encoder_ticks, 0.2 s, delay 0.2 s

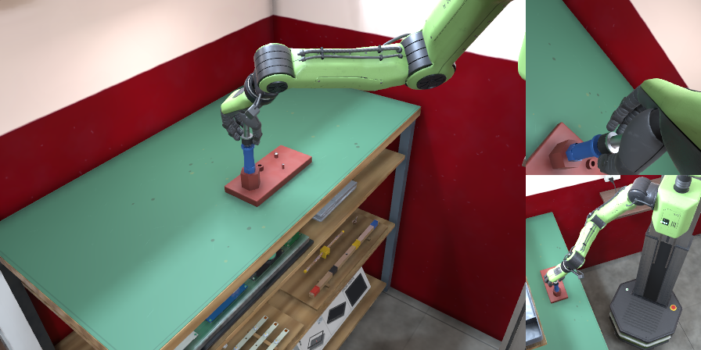R joints -1 36 101 -82 43, 435 -451 150, -17 -20 -97, 75 -66 0, 32, tips 15 24 124, 21 70 126, 4 70 126, -13 70 121. Torso joints 856. Base. Camera 469 439 680, -6 -81 -58, -99 11 -5
2037,2459,3202,1113,2537,32,15,24,124,21,70,126,4,70,126,-13,70,121,856,0,0,2048

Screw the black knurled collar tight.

1901,2508,3261,1400,2125,21,15,29,124,21,64,126,4,64,126,-13,66,121,856,0,0,2048
